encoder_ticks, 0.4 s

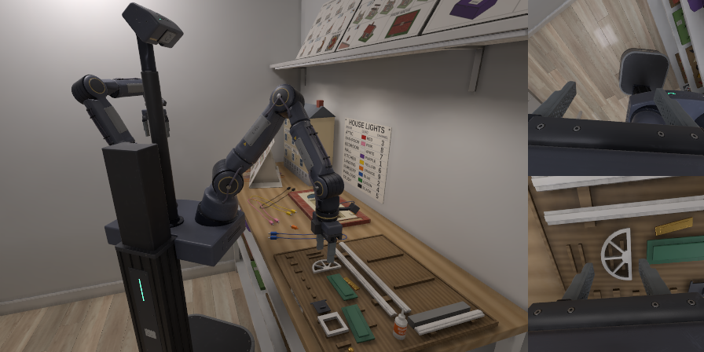R joints 60 21 -54 109 35 44 -76, -17 -570 949, 0 0 -100, -82 -58 0, 62. L joints -6 -9 -4 99 -21 91 2, 322 311 1231, 0 0 -100, 0 -100 0, 110. Torso joints 588. Base. Camera -807 -672 1471, 89 34 -32, 34 -94 -3
2725,2289,1439,3286,2441,2545,1185,62,1982,1950,2002,3172,1813,3078,2068,110,588,0,0,2048

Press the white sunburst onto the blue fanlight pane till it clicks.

2745,2306,1460,3292,2466,2522,1162,62,1982,1950,2002,3172,1813,3078,2068,110,588,0,0,2048
